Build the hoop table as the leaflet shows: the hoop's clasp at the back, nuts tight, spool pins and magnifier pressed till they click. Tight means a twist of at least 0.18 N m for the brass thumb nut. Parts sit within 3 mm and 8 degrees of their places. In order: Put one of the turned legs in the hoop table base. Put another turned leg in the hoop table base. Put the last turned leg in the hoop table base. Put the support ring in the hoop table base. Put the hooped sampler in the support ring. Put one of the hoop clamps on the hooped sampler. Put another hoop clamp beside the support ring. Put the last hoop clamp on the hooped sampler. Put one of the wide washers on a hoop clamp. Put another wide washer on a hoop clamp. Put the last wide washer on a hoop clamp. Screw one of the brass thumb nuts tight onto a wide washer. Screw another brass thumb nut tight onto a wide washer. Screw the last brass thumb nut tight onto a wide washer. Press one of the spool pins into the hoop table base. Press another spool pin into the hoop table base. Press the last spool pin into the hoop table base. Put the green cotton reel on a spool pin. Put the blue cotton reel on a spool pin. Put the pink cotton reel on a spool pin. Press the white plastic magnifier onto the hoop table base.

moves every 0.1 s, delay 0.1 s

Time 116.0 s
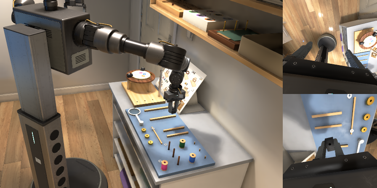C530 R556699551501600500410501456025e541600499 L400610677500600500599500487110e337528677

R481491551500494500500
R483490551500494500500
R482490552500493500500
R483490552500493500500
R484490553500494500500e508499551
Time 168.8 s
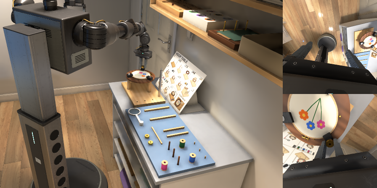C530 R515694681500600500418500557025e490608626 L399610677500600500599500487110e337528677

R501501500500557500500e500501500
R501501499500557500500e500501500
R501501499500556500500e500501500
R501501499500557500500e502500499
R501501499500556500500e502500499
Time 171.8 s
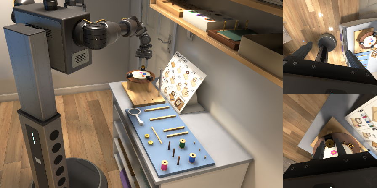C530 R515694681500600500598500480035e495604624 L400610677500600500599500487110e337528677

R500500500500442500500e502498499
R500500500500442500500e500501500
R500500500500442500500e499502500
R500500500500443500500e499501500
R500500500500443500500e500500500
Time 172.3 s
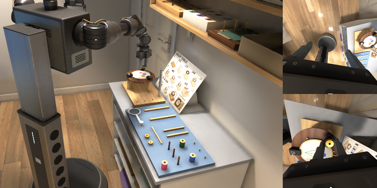C530 R515694681500600500566500575035e496602624 L400610677500600500599500487110e337528677

R500499500500442500500e500499500
R500500500500442500500e499500500
R500500500500442500500e499499500
R500500500500442500500e499500500
R500500500500442500500e499500500
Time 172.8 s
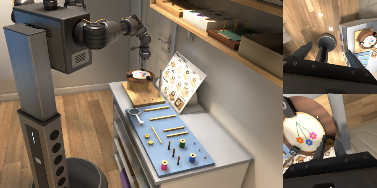C530 R515694681500600500467500595035e496602624 L400610677500600500599500487110e337528677

R500500500500442500500e499500500
R499500500500442500500e499500500
R499500500500442500500e499500500
R500499500500442500500e500499500
R500499499500442500500e501500500
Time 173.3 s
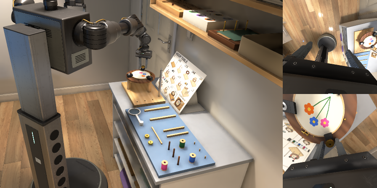C530 R515694681500600499402500519035e495602624 L400610677500600500599500487110e337528677

R500500499500441500500e501500500
R500500500500441500500e500500500
R500500500500442500500e500501500
R500500500500442500500e500501500
R501500500500446500500
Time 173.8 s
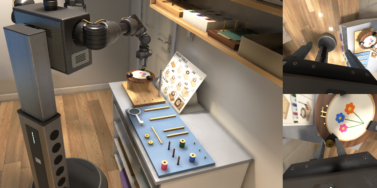C530 R515694681501600500436500423035e496602624 L400610677500600500599500487110e337528677

R500500500500466500500
R500500499500486500500
hold
hold
hold
R500499500500501500465
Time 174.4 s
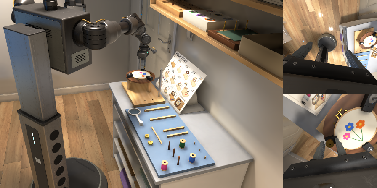C530 R515694681501600500472500404035e497600624 L400610677500600500599500487110e337528677

hold
hold
hold
hold
hold
R500500500500512501500
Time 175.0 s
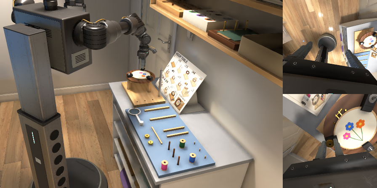C530 R515694681501600500472500404024e497600624 L400610677500600500599500487110e337528677

R500500500500534501500
R500500500500550500500e490516503
R500500500500555500500
R500500500500556500500
R500500500500556500500
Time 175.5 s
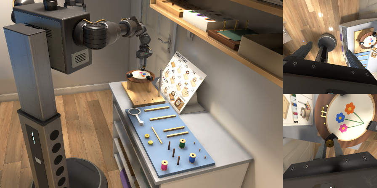C530 R515694681500600500421500438024e493605625 L400610677500600500599500487110e337528677

R500500500500557500500e492507502
R500500500500557500500e499501500
R500500500500556500500e501499500
R500500500500557500500e500500500
R501500500500557500500e499501501
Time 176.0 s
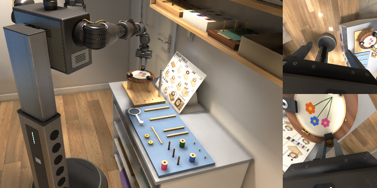C530 R515694681500600500406500535024e489609626 L400610677500600500599500487110e337528677

R501500500500556500500e499501501
R501500500500556500500e502499499
R501500500500556500500e503498499
R501500500500557500500e502499499
R501500500500557500500e500500501
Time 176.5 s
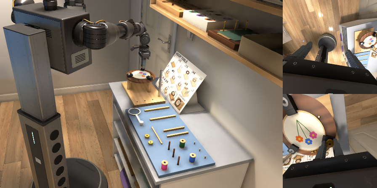C530 R515694681500600500481500598024e490609626 L399610677500600500599500487110e337528677

R501500500500557500500e499501500
R501500499500556500500e502499499
R501500499500556500500e502499499
R501500499500556500500e501500500
R501500499500557500500e499502500
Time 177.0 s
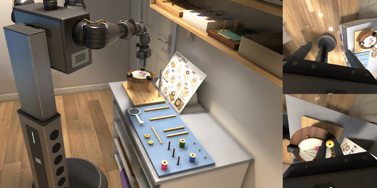C530 R515694682500600500574500567024e490608626 L399610678500600500599500487110e337528677

R501500499500556500500e499501500
R501500499500557500500e500500500
R500500499500556500500e500500500
R500500499500557500500e499501500
R500500499500557500500e497502501
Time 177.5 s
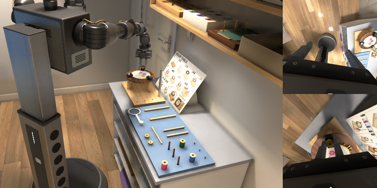C530 R515694682500600500596500472024e489609626 L400610677500600500599500487110e337528677

R500500499500544500500
R500500499500522500500
hold
hold
R500500499500500500510
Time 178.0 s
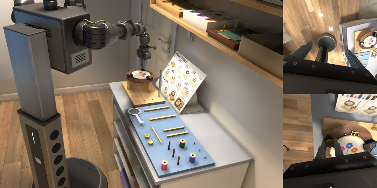C530 R515694681500600500562500422024e488610626 L400610678500600500599500487110e337528677

hold
hold
hold
R500500500500496500500
R500500500500477500500
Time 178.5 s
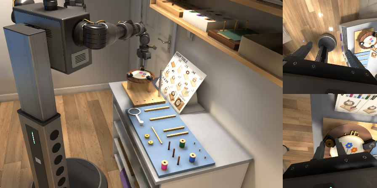C530 R515694681500600500562500422034e488610626 L400610677500600500599500487110e337528677

R500500501500456500500
R500500500500446500500
R500499500500444500500
R500499500500444500500
R500499499500444500500
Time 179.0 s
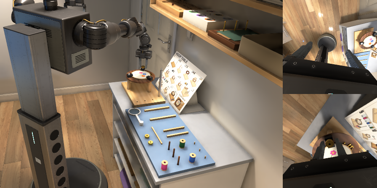C530 R515694681500600500599500483034e494605625 L400610677500600500599500487110e337528677

R500500499500444500500e505495498
R500500500500445500500e500501500
R500501500500445500500e499503501
R500500500500444500500e500500500
R500500500500443500500e500500500
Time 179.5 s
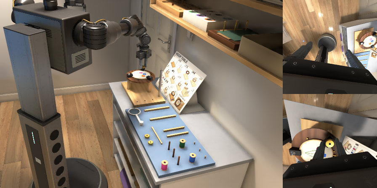C530 R515694681500600500566500575034e496602624 L400610677500600500599500487110e337528677

R500499500500444500500e499500500
R500499500500444500500e499500500
R500500500500443500500e500499500
R500500500500443500500e500499500
R500500500500444500500e499500500
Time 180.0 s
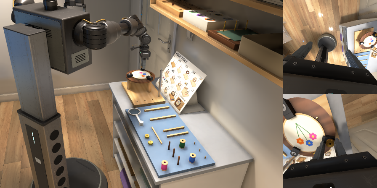C530 R515694681500600500470500595034e496602624 L400610677500600500599500487110e337528677

R500500500500444500500e498501500
R500500499500444500500e500501500
R500500500500444500500e499500500
R500500500500444500500e500499500
R500499500500443500500e499500500
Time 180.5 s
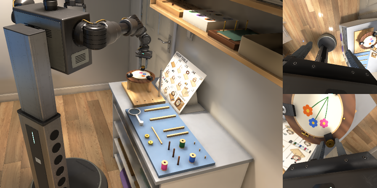C530 R515694681500600500403500525034e496602624 L400610677500600500599500487110e337528677

R500500500500443500500e499501500
R500500500500444500500e500500500
R499500499500444500500e501500500
R500499500500444500500e500500500
R500500500500447500500
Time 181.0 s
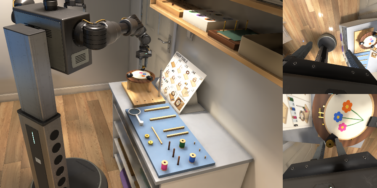C530 R515694681500600500429500430034e496602624 L400610677500600500599500487110e337528677

R500501500500466500500
R500499499500487500500
hold
hold
hold
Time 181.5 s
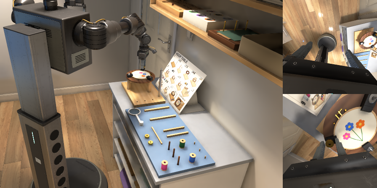C530 R515694681501600500472500404034e497600624 L400610677500600500599500487110e337528677

R500500500500500500466
hold
hold
hold
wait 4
R500500500500513501500
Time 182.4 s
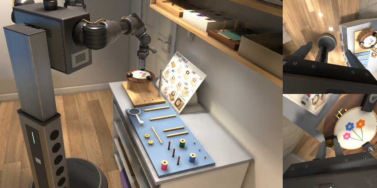C530 R515694681501600500472500404024e497600624 L400610677500600500599500487110e337528677

R500500500500534501500e493514502
R500500500500550500500
R500500500500556500500
R500500500500557500500
R500500500500557500500e486512505
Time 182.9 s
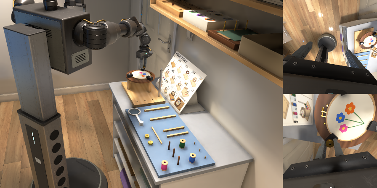C530 R515694681500600500421500438024e493606625 L400610677500600500599500487110e337528677

R500500500500556500500e491507503
R500500500500556500500e497502501
R500500500500556500500e500500500
R500500500500556500500e500500500
R501500500500557500500e502499499
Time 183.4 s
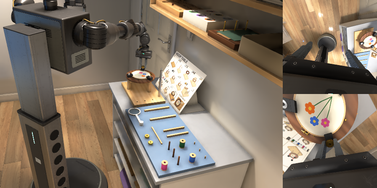C530 R515694681500600500406500535024e489609626 L400610677500600500599500487110e337528677

R501500500500556500500e502499499
R501500500500556500500e501499500
R501500500500557500500e500500500
R501500500500557500500e500500500
R501500500500556500500e499501500
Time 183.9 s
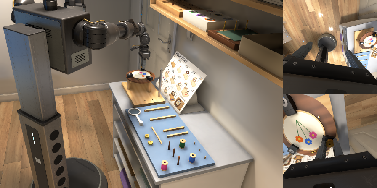C530 R515694681500600500482500598024e490609626 L399610677500600500599500487110e337528677

R501500500500556500500e502499499
R501500500500556500500e502499499
R501500499500556500500e500500500
R501500499500556500500e499501500
R501500499500556500500e501500499
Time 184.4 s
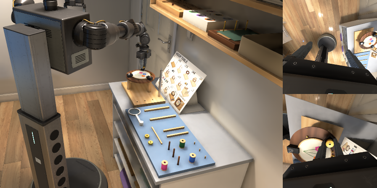C530 R515694681500600500574500567024e490609626 L400610677500600500599500487110e337528677

R501500499500556500500e501500500
R501500499500557500500e500500500
R500500499500557500500e499501500
R500500499500556500500e501500500
R500500499500556500500e497502501
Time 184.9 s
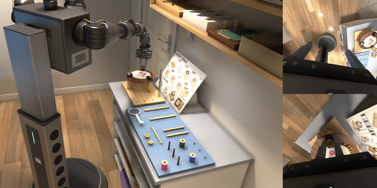C530 R515694681500600500596500471024e489609626 L400610677500600500599500487110e337528677

R500500499500544500500
R500500499500523500500
hold
R500500499500501500500
hold
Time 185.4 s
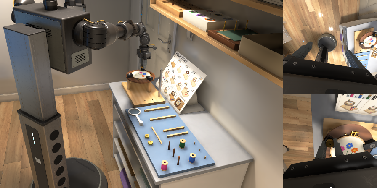C530 R515694681500600500562500422024e488610626 L400610678500600500599500487110e337528677

R500500499500500500510
hold
hold
hold
R500500500500496500500
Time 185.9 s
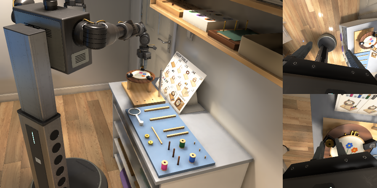C530 R515694681500600500562500421034e488610626 L400610677500600500599500487110e337528677

R500500501500477500500e514490496
R500499501500456500500
R501499500500445500500
R500500499500444500500
R500500499500444500500
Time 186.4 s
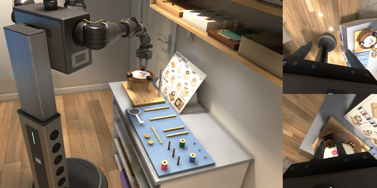C530 R515694681500600500596500473034e494605625 L400610677500600500599500487110e337528677

R499500500500444500500e504494498
R500499500500444500500e501499500
R500500500500444500500e500502500
R500500500500444500500e500500500
R500500500500444500500e500500500
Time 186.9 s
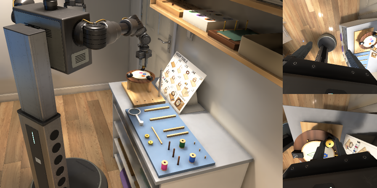C530 R515694681500600500573500568034e496602624 L400610677500600500599500487110e337528677

R500499500500444500500e500499500
R500500500500444500500e500500500
R500500500500444500500e500499501
R500500500500444500500e499501500
R500500500500444500500e499500500
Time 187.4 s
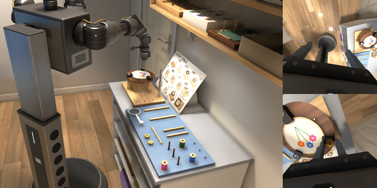C530 R515694681500600500481500598034e496602624 L400610677500600500599500487110e337528677

R500500499500443500500e499502500
R500499500500443500500e498501500
R500500500500444500500e500499500
R499500500500444500500e500499500
R500500499500444500500e501500500
